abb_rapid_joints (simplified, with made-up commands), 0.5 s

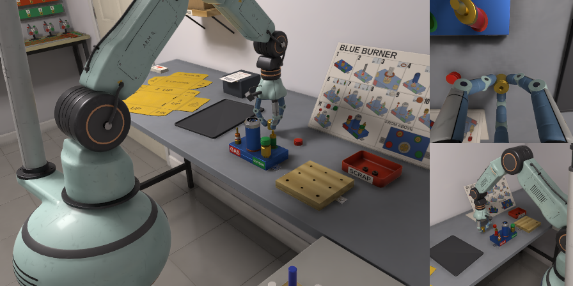R joints 7 36 91 1 46 -57, 528 -67 901, -1 0 -100, 66 76 -1, 21, tips 0 -19 146, 16 9 147, -16 9 146. Torso joints 276. Base. Camera -367 -664 1404, 64 61 -46, 65 -75 -9
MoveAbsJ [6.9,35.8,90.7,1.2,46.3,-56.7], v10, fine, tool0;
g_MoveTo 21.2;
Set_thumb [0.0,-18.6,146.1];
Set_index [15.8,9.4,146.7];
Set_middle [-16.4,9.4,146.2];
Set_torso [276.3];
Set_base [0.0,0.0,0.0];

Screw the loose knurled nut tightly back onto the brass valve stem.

MoveAbsJ [6.9,19.9,106.3,1.2,46.7,-56.7], v300, fine, tool0;
g_MoveTo 6.6;
Set_thumb [0.0,-10.7,142.6];
Set_index [4.7,2.7,141.1];
Set_middle [-5.2,3.8,140.8];
Set_base [0.1,0.0,0.0];
